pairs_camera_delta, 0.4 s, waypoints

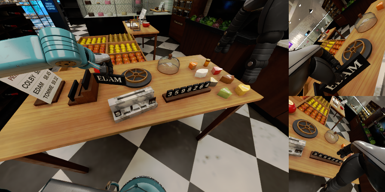R 180 -76 194, 0 68 73, 14 -72 68, 96, tips 15 -12 123, 21 106 124, 4 106 125. L -164 -97 446, 0 51 86, -14 85 -51, 8, tips 15 -35 124, 21 -57 125, 4 -58 125. Base. Camera 447, 0 -68 -73

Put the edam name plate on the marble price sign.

R: position x=+0 y=+0 z=+0 rotation rx=+0.0 ry=-0.1 rz=+0.0 | L: position x=+86 y=+34 z=-1 rotation rx=-1.5 ry=-19.9 rz=-19.6 grip=-8 thumb thumb_x=+1 thumb_y=-12 thumb_z=-4 index index_x=-1 index_y=+6 index_z=-2 middle middle_x=+0 middle_y=+3 middle_z=-2 | base forward=+0 left=+0 turn_left=+0.0
